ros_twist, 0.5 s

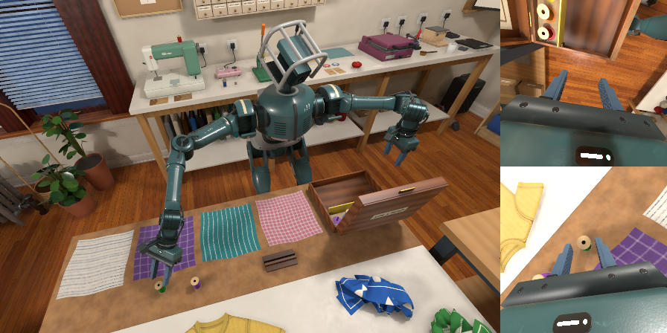R 596 -646 63, 51 -40 -76, -62 -78 -1, 43. L 419 313 201, -1 0 -100, -100 0 1, 59. Base. Camera 979 -374 864, -71 13 -69, 24 97 -6

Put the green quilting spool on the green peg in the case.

right_twist: {linear: {x: 0.022, y: -0.015, z: -0.057}, angular: {x: 0.00, y: 0.00, z: 0.00}}
right_gripper: {position: 0.040}
left_twist: {linear: {x: 0.000, y: 0.000, z: 0.000}, angular: {x: 0.00, y: 0.00, z: 0.00}}
left_gripper: {position: 0.059}
cmd_vel: {linear: {x: 0.000, y: 0.000}, angular: {z: 0.000}}
